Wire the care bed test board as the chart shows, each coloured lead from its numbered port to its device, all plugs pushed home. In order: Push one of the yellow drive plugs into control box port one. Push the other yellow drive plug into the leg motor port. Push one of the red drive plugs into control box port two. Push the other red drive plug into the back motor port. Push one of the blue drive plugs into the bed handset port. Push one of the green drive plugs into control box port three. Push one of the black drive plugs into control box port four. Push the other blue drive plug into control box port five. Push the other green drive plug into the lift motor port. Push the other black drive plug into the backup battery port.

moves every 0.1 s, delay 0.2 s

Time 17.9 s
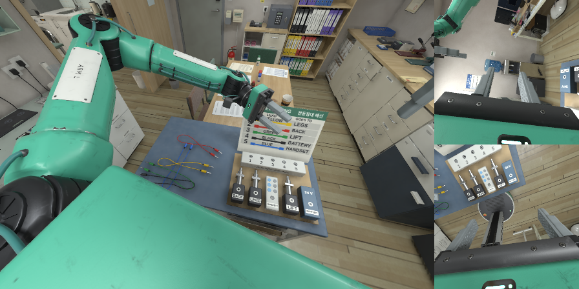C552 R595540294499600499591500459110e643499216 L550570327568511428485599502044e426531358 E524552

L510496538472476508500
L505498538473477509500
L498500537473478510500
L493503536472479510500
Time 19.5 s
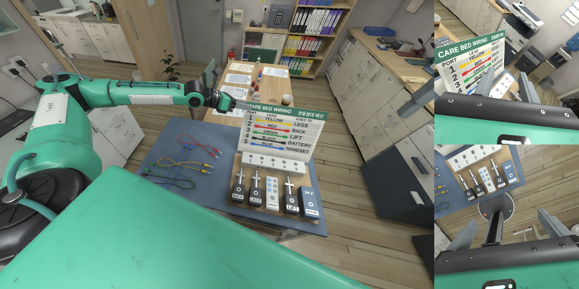C552 R595540295499600499591500459110e643499216 L528591372592537515531455416044e387559343 E524552

L473535497466484506500
L471537496464483507500
L472537494464483506500
L473536493466482506500e493501494
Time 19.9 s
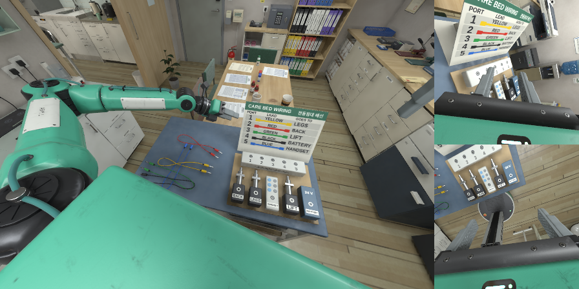C552 R595540295499600499591500459110e643499216 L518604372586550513550428452044e383560340 E524552

L474535492467482506500
L475534492468482506500
L476534490469483506500
L476534489470483506500
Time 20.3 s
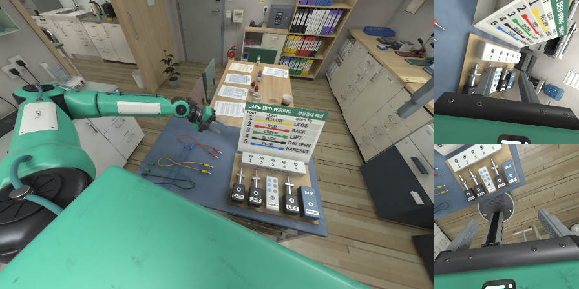C552 R595540295499600499591500459110e643499216 L504622369577563503562423516044e378562336 E524552

L476535489470481506500
L475538488469480507500e500505499
L475539487470480507500
L477541487471481507500
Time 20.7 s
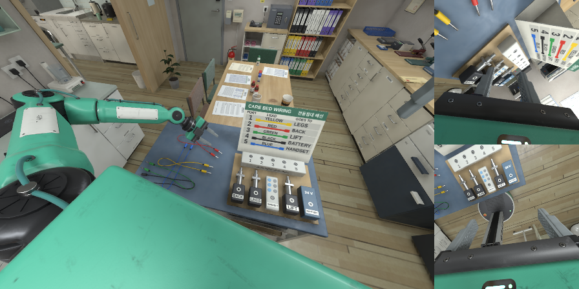C552 R596540295499600499591500459110e643499216 L495636365573568494558444559044e376564334 E524552

L478544487474483507500
L481545488478485506500
L486540491485489504500
L491533493491493503500
